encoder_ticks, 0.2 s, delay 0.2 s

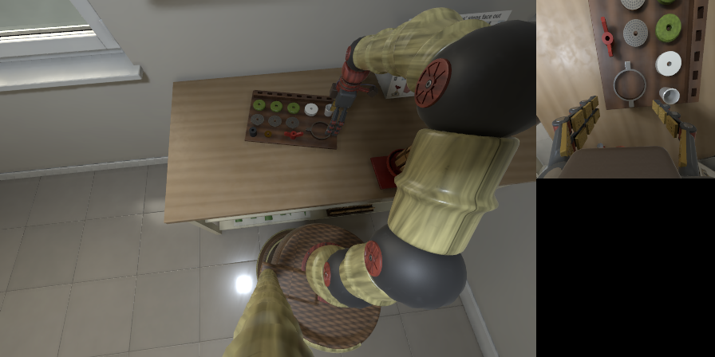R joints -8 9 28 92 0 51 -86, 578 75 110, -1 0 -100, 100 7 -1, 105. Torso joints 174. Base. Camera 32 206 779, 35 8 -93, 23 -97 0
1961,2154,2365,3095,2049,2631,1066,105,174,0,0,2048

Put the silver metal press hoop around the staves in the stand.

1936,2187,2380,3079,2058,2588,1100,105,174,0,0,2048
